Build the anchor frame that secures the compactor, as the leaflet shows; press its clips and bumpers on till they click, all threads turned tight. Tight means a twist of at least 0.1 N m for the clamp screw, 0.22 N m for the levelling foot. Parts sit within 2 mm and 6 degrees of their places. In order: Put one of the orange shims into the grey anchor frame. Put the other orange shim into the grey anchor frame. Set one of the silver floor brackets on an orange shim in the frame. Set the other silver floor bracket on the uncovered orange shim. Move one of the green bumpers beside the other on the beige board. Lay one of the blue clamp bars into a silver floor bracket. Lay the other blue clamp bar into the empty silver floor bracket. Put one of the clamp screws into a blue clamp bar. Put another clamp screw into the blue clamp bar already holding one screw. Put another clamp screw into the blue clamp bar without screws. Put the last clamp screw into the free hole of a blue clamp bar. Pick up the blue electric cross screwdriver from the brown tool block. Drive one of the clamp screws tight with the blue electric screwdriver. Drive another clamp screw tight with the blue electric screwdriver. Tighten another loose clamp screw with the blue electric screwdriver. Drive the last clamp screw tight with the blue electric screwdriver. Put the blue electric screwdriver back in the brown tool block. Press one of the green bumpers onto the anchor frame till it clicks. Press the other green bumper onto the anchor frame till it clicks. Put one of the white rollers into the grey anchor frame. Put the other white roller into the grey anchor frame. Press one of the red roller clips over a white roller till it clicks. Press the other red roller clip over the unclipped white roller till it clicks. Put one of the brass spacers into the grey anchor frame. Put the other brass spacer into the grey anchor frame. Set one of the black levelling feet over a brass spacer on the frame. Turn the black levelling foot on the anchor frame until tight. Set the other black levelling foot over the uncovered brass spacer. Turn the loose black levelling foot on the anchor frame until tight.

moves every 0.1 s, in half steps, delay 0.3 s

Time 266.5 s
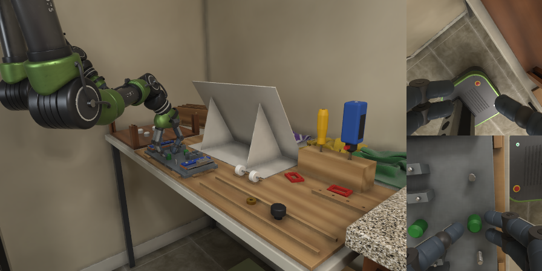C516 R468577477498600499418497443022t500480645i512519646m488519647e433518384 L389551536500600500599500489040t500529629i512472631m488472631e366519456

hold
Rt500504500i500495500m500494499
hold
Rt500504500m500494499
Rt500504500i500495500m500495500
Rt500504500i500495500m500496500
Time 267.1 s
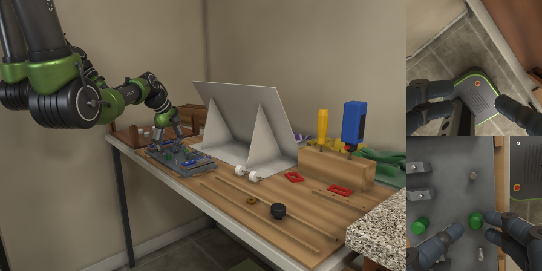C516 R468576477497600499418497443018t500482645i512517646m488517647e433518384 L389551536500600500599500489040t500529629i512472631m488472631e366519456

Rt500504500
Rt500504499i500497499m500497499
Rt500515493i500488495m500488495
Rt500504499i500496499m500497499
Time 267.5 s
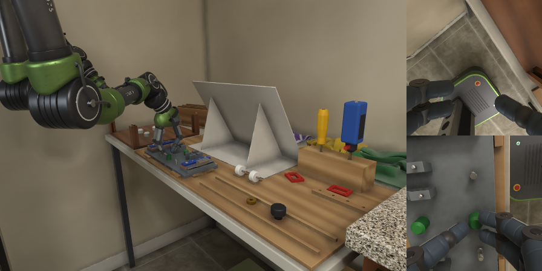C516 R468576477497600499418497443008t500487645i512512647m488511646e433518384 L389551536500600500599500489040t500529629i512472631m488472631e366519456

Rt500510495i500491496m500492496
Rt500494504i500505503m500505503
Ri500505502
Rt500494503
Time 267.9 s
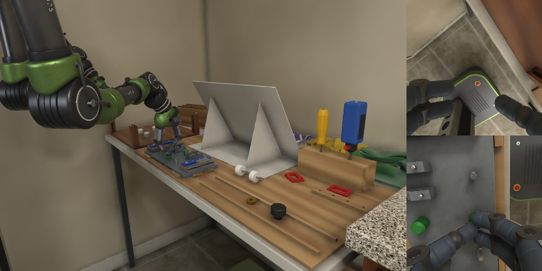C516 R468576477497600499418497443000t500495642i512505644m488505644e433518384 L389551536500600500599500489040t500529629i512472631m488472631e366519456

hold
Rm500501500
hold
hold
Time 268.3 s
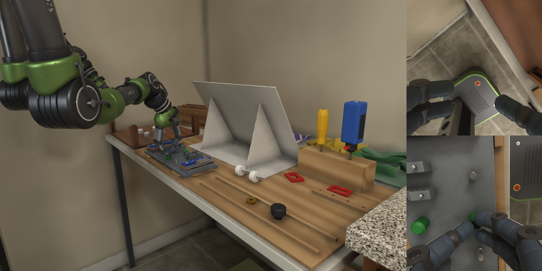C516 R468576477497600499418497443003t500490645i512509646m488509647e433518384 L389551536500600500599500489040t500529629i512472631m488472631e366519456

R500504498
R500510498
R498516498
R498518498
R498518498
R498522498
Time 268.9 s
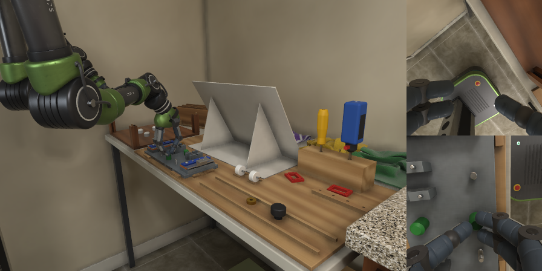C516 R468577477497600499418497443003t500489645i512510646m488510647e433518384 L389551536500600500599500489040t500529629i512472631m488472631e366519456

R498524498t500499501
R499526496i500500501
R498526498
Rt500502499i500498499m500498499
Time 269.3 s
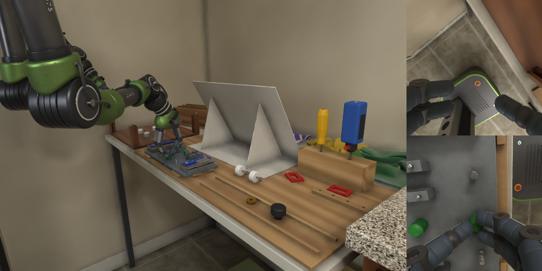C516 R468578477498600500418498443003t500490645i512511646m488510646e433518384 L389551536500600500599500489040t500529629i512472631m488472631e366519456

R497526495t500504499i500497499m500496499
hold
Rt500503499
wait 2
R497516495t500502500i500498500m500498500
R497510495t500500501i500500501m500500501
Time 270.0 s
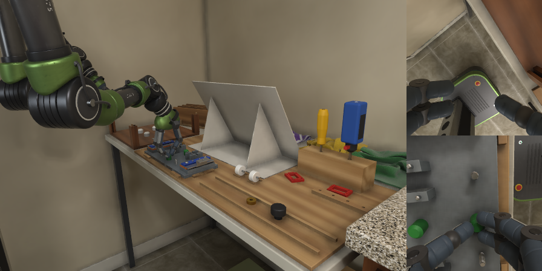C516 R468579477498600500418498443003t500491644i512511645m488510646e433518384 L389551536500600500599500489040t500529629i512472631m488472631e366519456

R497508495t500499500i500502500m500502500
Rt500497500i500503500m500503500
Rt500496500i500505500m500505500
R497504495t500490501i500510501m500509501
R496480497t500488501i500512502m500511501
R505452495500508500500t500489501m500508501
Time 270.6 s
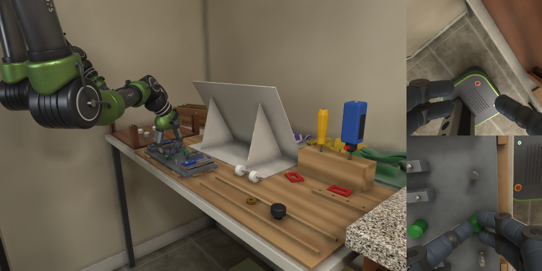C516 R468579477498600499418498443005t500489644i512512645m488511645e433518384 L389551536500600500599500489040t500529629i512472631m488472631e366519456

R538440476500530500500t500496501i500502501m500503501
R576446453500558500500
R605464436500578500500t500502500m500499500
R618478432498590498500
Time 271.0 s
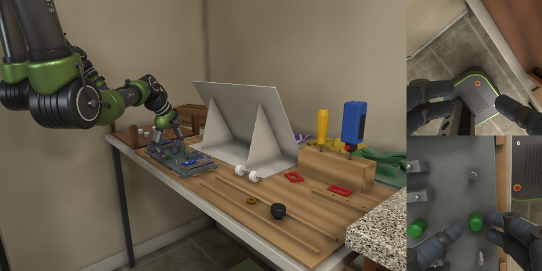C516 R468575477497600499417497445028t500476645i512522646m488522646e433518384 L389551537500600500599500489040t500529629i512472631m488472631e366519456

R620488430498594498500t500501500
R618492432498594498500
R616494431498596498500
R614494433496596497500
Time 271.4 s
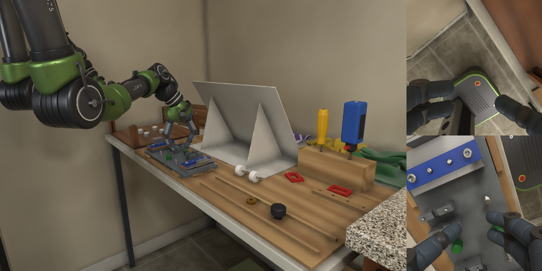C516 R483570468497600500402497482027t500478645i512521647m488521647e436518385 L389551536500600500599500489040t500529629i512472631m488472631e366519456

R616494433496596497500
R618494432496594497500
R621500428498592498500
R618506430499586496500
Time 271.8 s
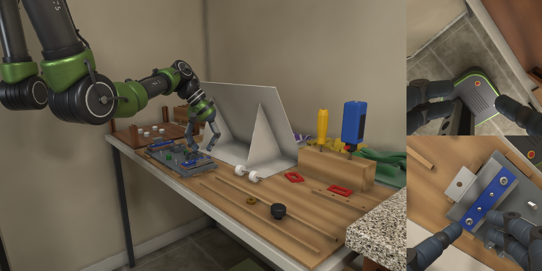C516 R502569458498600501406498533026t500478645i512521647m488521647e443516390 L389551536500600500599500489040t500529629i512472631m488472631e366519456

R590522443498568498500
R556534464498546498500
R525532482498524498500
hold
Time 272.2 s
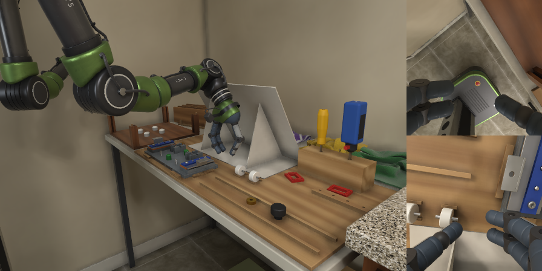C516 R521569448499600501433499574026t500478645i512521647m488521647e453512395 L389551536500600500599500489040t500529629i512472631m488472631e366519456

R501508496
hold
R498500498500500500500
hold
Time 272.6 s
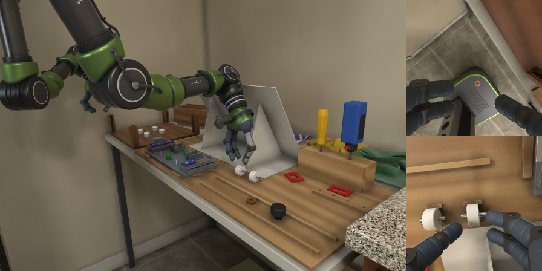C516 R526574444500600500445500583026t500478645i512521647m488521647e456511397 L389551536500600500599500489040t500529629i512472631m488472631e366519456

R498508498
R498522498500496500500
R498532498
R498532498500496500500
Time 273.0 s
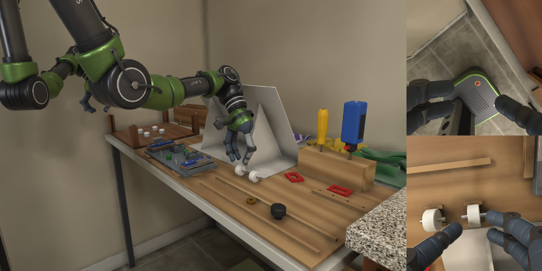C516 R526574444500600500445500583026t500478645i512521647m488521647e456511397 L389551536500600500599500489040t500529629i512472631m488472631e366519456

R500524498
hold
hold
hold
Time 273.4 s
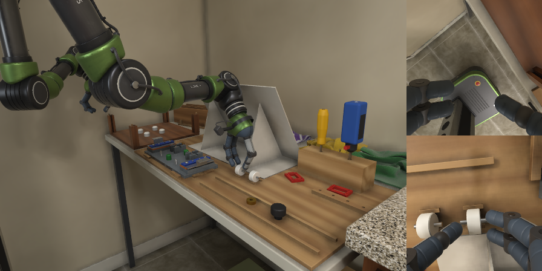C516 R526579444500600500443500582026t500478645i512521647m488521647e456511397 L389551536500600500599500489040t500529629i512472631m488472631e366519456

hold
Rt500504500i500496500m500496500
Rt500505500i500495500m500495500
Rt500505500i500495500m500495500
Rt500505500i500495500m500495500
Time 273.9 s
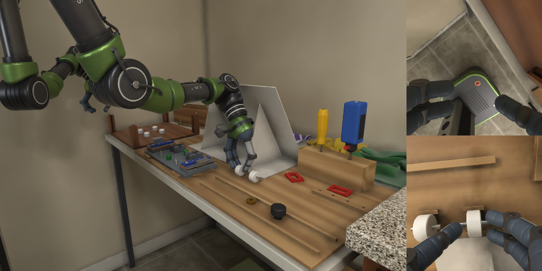C516 R526580444500600500443500582025t500479645i512521647m488520647e456511397 L389551536500600500599500489040t500529629i512472631m488472631e366519456

Rt500505500i500495500m500495500
Rt500502500i500495500m500495500
Rt500503499i500498499m500498499
Rt500506497i500496498m500497498
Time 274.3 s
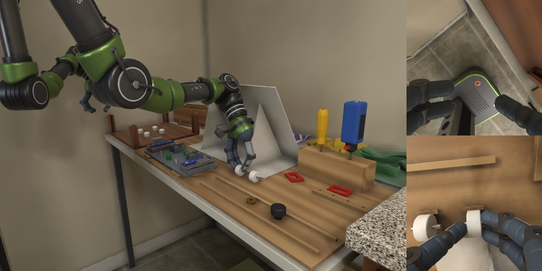C516 R526580444500600500443500582014t500484646i512515647m488515647e456511397 L389551536500600500599500489040t500529629i512472631m488472631e366519456

Rt500510495i500494497m500495497
hold
Rt500509497m500494498
hold
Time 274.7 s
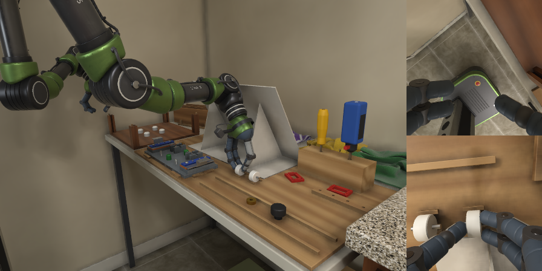C516 R526580444500600500443500582013t500484645i512514647m488515646e456511397 L389551536500600500599500489040t500529629i512472631m488472631e366519456

hold
R498472500
R493446503
R472424526
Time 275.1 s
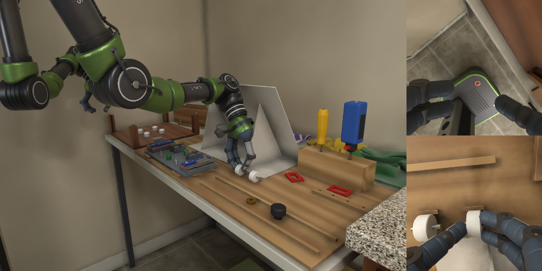C516 R526580444500600500443500582013t500484646i512514646m488514646e456511397 L389551536500600500599500489040t500529629i512472631m488472631e366519456

R445422552
R416442582
R399466601
R389486612
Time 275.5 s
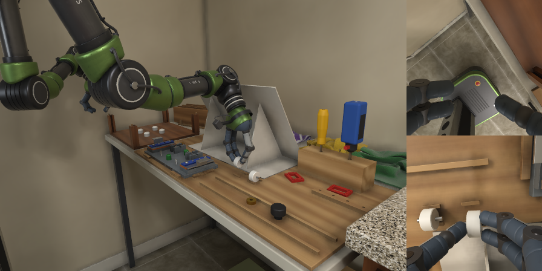C516 R523570447500600500443500582013t500484646i512514646m488514646e455511397 L389551536500600500599500489040t500529629i512472631m488472631e366519456

R387494616
R385498615504500501500
R385498615506500499500
R385498613
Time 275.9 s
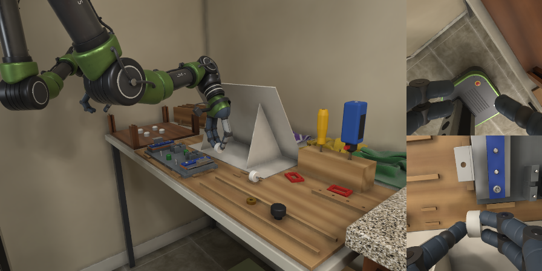C516 R507566464501600500443501582013t500484646i512514646m488514646e451510405 L389551536500600500599500489040t500529629i512472631m488472631e366519456

R385498613
R387500612500500502500
R394506605497500504500
R418518580
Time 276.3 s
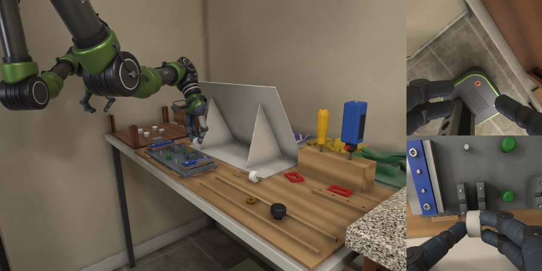C516 R489566483502600502443499582013t500484646i512514646m488514646e447505415 L389551536500600500599500489040t500529629i512472631m488472631e366519456

R448528548498500502500t500510496m500495499
R475524520
hold
R498504500
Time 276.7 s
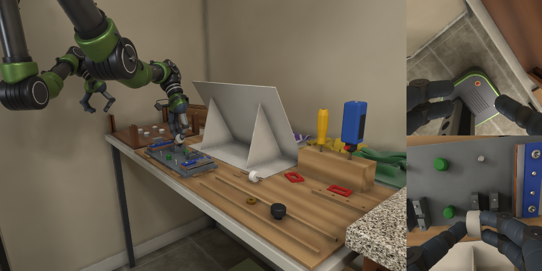C516 R474569497501600500443500582013t500484645i512514646m488514646e444497429 L389551537500600500599500489040t500529629i512472631m488472631e366519456

hold
hold
hold
hold
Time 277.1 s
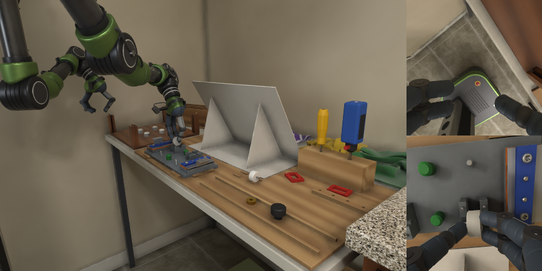C516 R473571498500600500443500582013t500484645i512514646m488515646e444495430 L389551536500600500599500489040t500529629i512472631m488472631e366519456

R500500498496500497500
R500502498494500497500
R500506498
R500510498
R498512498
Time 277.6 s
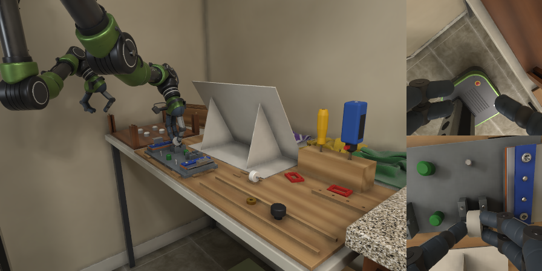C516 R473571498501600499443501582013t500484645i512514646m488515646e444494432 L389551536500600500599500489040t500529629i512472631m488472631e366519456

R498498498
Ri500496499
hold
hold
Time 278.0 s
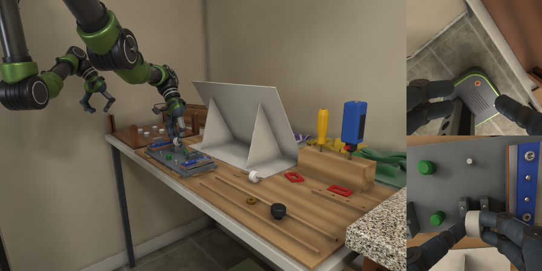C516 R474572498502600497443503582012t500484645i512513646m488514646e444492433 L389551536500600500599500489040t500529629i512472631m488472631e366519456

hold
hold
R499494496
R498490498
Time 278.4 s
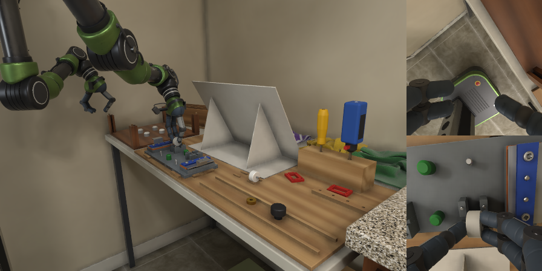C516 R473571498502600497443503582013t500484645i512514646m488515647e444493433 L389551537500600500599500489040t500529629i512472631m488472631e366519456

hold
hold
R500496498
hold
hold
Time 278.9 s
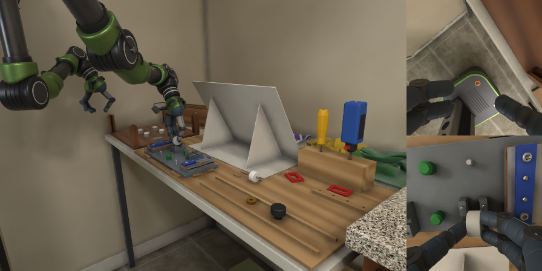C516 R473570498502600497443503582013t500484645i512514646m488515647e444493433 L389551536500600500599500489040t500529629i512472631m488472631e366519456

hold
hold
R501498496
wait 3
R499498496498500498500
R499500496493500495500
R496502497487500490500
R498504498
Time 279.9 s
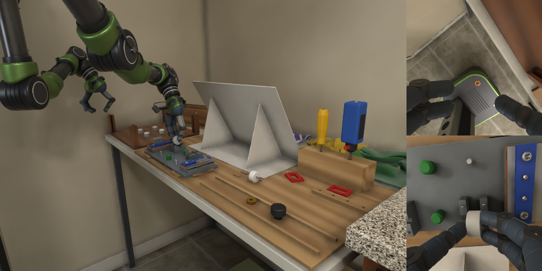C516 R474570498502600497443503582013t500484645i512514646m488515647e444493433 L389551536500600500599500489040t500529629i512472631m488472631e366519456

R496508497493500495500
R499510496i500495499m500494498
R499512496
R501512496
